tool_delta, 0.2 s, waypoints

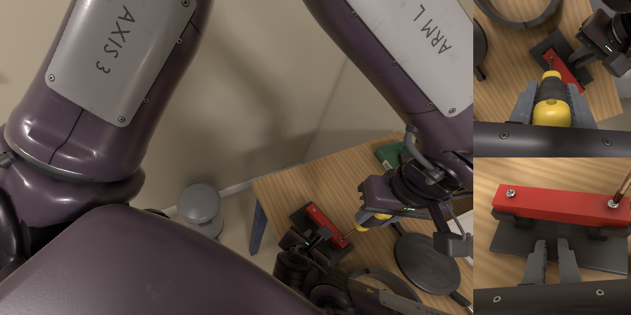R 207 623 186, 49 68 55, 74 1 -67, 13. L 266 423 161, 0 100 1, -99 0 15, 32. Base. Camera 1507, 0 81 59, 100 0 0

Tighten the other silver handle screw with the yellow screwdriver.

R494501505500498498500 L497496500501500403468 B500500500
